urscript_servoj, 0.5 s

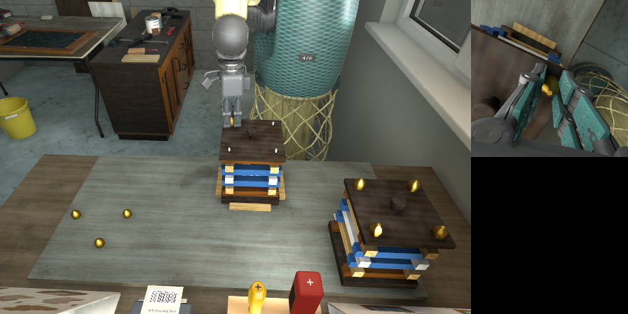R joints 159 3 0 127 -6 -32 81, 577 -236 1045, 1 0 -100, -98 -22 -1, 21. Torso joints 644. Base. Camera 1260 -151 1514, -74 -8 -67, -11 99 0
servoj([2.7786, 0.0594, 0.0023, 2.2183, -0.1055, -0.5539, 1.4209])
rq_move(208)
set_torso([0.644])
set_base([0.000, 0.000, 0.0000])

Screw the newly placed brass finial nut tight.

servoj([2.7733, 0.1872, 0.0811, 2.2136, -0.3696, -0.5986, 1.0419])
rq_move(174)
set_base([0.000, 0.000, 0.0001])
